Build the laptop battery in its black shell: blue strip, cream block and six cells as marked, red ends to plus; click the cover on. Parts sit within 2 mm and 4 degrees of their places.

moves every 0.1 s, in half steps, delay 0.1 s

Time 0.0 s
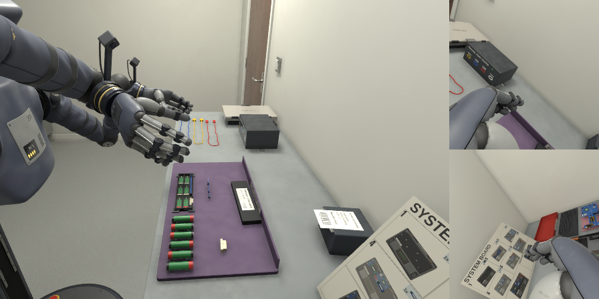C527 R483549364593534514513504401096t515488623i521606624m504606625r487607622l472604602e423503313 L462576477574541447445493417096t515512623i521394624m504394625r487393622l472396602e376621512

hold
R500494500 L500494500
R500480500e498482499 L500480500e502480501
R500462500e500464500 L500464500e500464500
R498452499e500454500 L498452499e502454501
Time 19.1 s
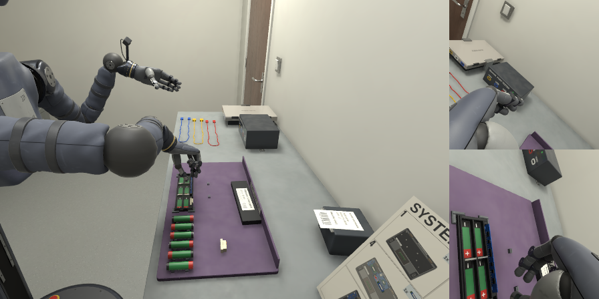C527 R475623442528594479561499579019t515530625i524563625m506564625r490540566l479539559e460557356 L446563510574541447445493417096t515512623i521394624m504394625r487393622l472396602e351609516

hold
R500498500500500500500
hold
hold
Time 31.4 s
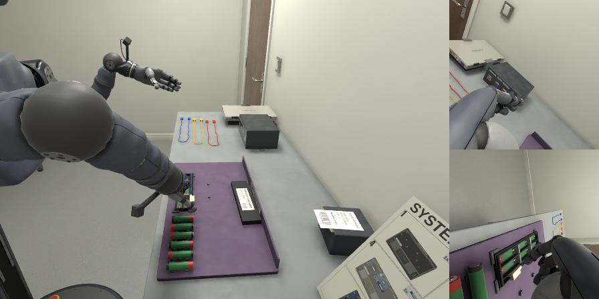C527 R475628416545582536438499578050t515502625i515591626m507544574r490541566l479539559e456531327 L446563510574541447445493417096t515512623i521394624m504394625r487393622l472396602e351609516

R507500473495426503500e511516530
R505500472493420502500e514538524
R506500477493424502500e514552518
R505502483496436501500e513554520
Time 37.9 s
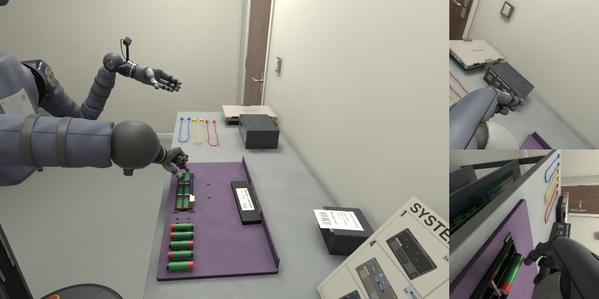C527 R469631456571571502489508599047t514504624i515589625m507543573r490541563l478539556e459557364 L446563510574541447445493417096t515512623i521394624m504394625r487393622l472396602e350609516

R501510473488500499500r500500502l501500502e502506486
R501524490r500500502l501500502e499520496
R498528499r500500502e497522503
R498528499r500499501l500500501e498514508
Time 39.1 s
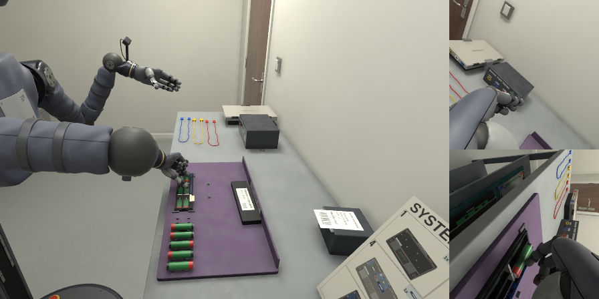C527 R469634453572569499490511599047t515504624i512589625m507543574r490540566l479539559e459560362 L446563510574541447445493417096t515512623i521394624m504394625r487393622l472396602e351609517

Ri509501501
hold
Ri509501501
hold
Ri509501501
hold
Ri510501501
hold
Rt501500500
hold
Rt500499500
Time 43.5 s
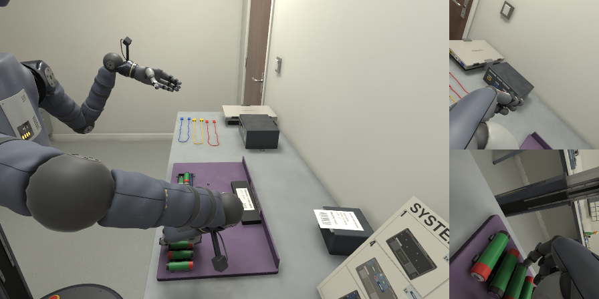C527 R476638382493586551401499488042t515508624i515586625m507543574r490540566l479539559e456553319 L446563510574541447445493417096t515512623i521394624m504394625r487393622l472396602e351609517

Rt501512500i501490500m500500498r500501498l500500498
Rt501519499i501485499m500500497r500500497
Rt501519499i501484499m500500497l501500497
R500498500t501519498i502482498m500500497r500500497
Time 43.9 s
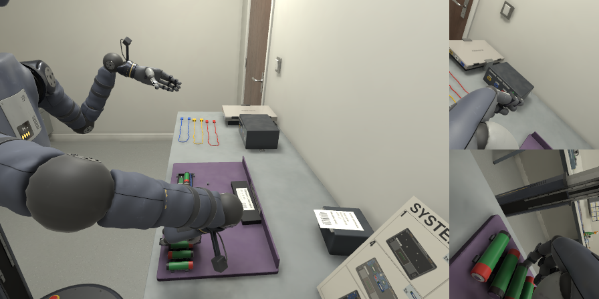C527 R476638382494586551401500488040t515509625i515584625m507543572r490540564l479539558e456553319 L446563510574541447445493417096t515512623i521394624m504394625r487393622l472396602e351609517

R499484498502500499500m500500497r500500497l501501497
R498468499506500500500m500500497r500500497
R499454502512504501500t501518498i501482498m500500497r500500497l500500498
R499448510518510503500m500500497r500500497l500500498
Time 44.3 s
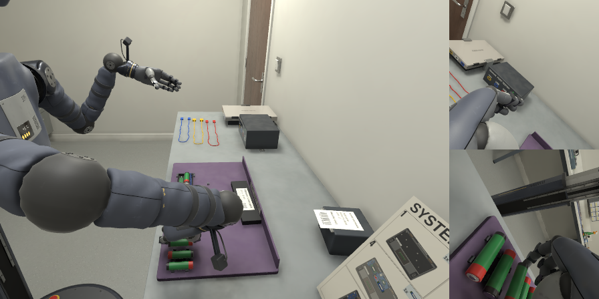C527 R476633382494584554401500488039t515510624i516584625m507543568r491540560l479540554e454551316 L446563510574541447445493417096t515512623i521394624m504394625r487393622l472396602e351609517

R493458533524526504500
R488474561528546503500m500500497r499501498l500501498
R483490587527564501500
R480496606523576500500
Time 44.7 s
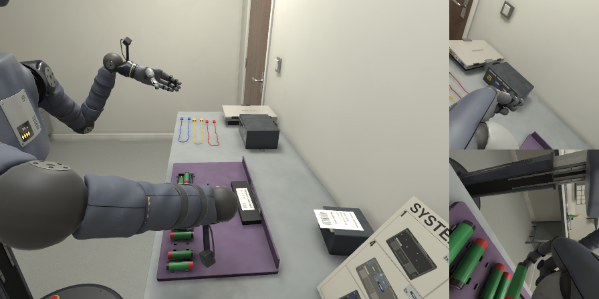C527 R475625392508573568401499513039t515510624i515584625m507543564r490541557l479540552e449552306 L446563510574541447445493417096t515512623i521394624m504394625r487393622l472396602e351609517

R479498610518578501500m500502499r500501499l500501499
R481500605512576501500
R483502603508572500500
R483506605506572502500r500502499
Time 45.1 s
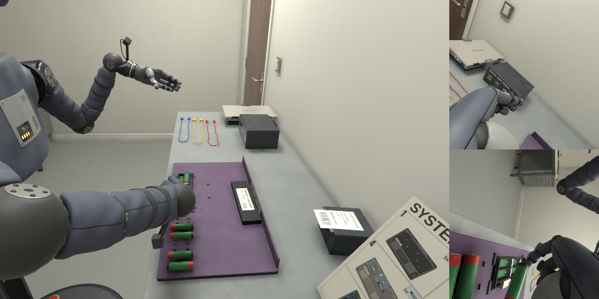C527 R473625414545566560423495564040t515510624i515584625m507545563r490542556l478542551e450555308 L446563510574541447445493417096t515512623i521394624m504394625r487393622l472396602e351609517

R482508607505572505500
R485510606504570507500e543514627
R486518600502566507500e531538632
R486524585500558508500
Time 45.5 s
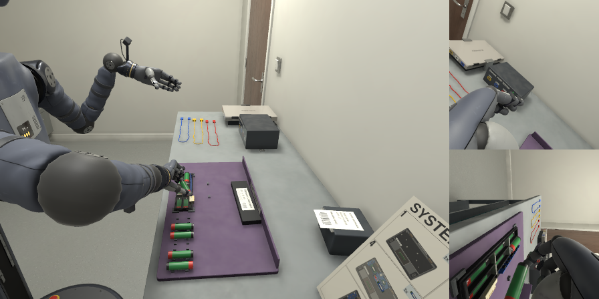C527 R471627436566568532465490593040t515510624i515584625m507545563r490543556l478542551e459557333 L446563510574541447445493417096t515512623i521394624m504394625r487393622l472396602e350609517

R490522555500538506500
R494516530501520504500
hold
hold
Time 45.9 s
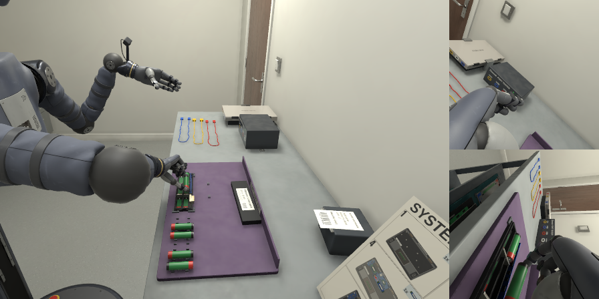C527 R470631446569571516489489599040t515510624i515584625m507545563r490543556l478542551e460562345 L446563510574541447445493417096t515512623i521394624m504394625r487393622l472396602e350609517

hold
hold
R499506504
R499510504
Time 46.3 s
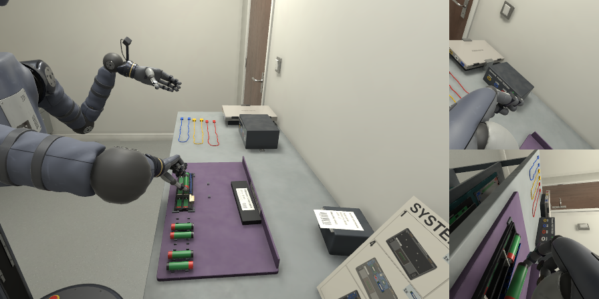C527 R470631445569571516489489599040t515510624i515584625m507545563r490543556l478542551e460563345 L446563510574541447445493417096t515512623i521394624m504394625r487393622l472396602e350609517

R499514504501500498500
R501516504t501514499i500487499
R501516502t500505500i500495500
R500512500t500499500i500501500
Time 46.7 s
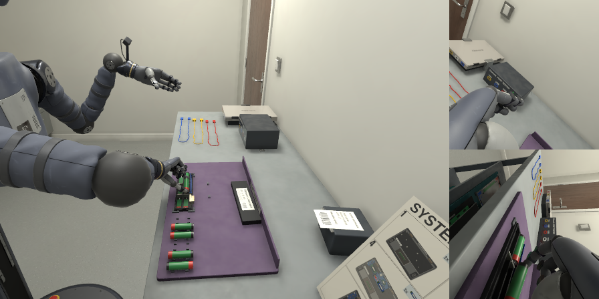C527 R470634446570570516489489599040t515510624i515584625m507545563r490543556l478542551e460565346 L446563510574541447445493417096t515512623i521394624m504394625r487393622l472396602e350609517

Rt500498500i501502500
Rt500497500i500503500
Rt500497500i500503500
R500502500t501497500
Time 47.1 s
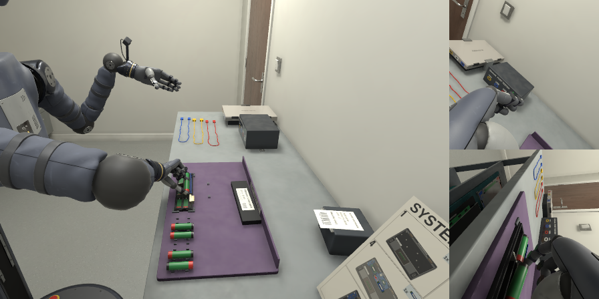C527 R470635446570570516489489599044t514507624i515587625m507545563r490543556l478542551e459567346 L446563510574541447445493417096t515512623i521394624m504394625r487393622l472396602e350609517

R500500500
R500492500
R499484498498500499500
R500480484486500498500m500499503r500498502l500499502
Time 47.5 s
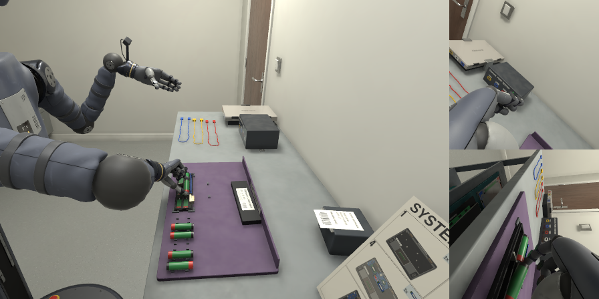C527 R470635446570570516489489599048t515505624i515589625m507545563r490543556l478542551e460565346 L446563510574541447445493417096t515512623i521394624m504394625r487393622l472396602e350609517

R501482465472500497500m500498507r500499504l500499503e509430513
R501484457466500495500m500498507r500499503l500499503e507420520
R499492458468502496500m500500506r500499506l501499505e505434522
R499508473480502499500m500500505l500500503e502470517
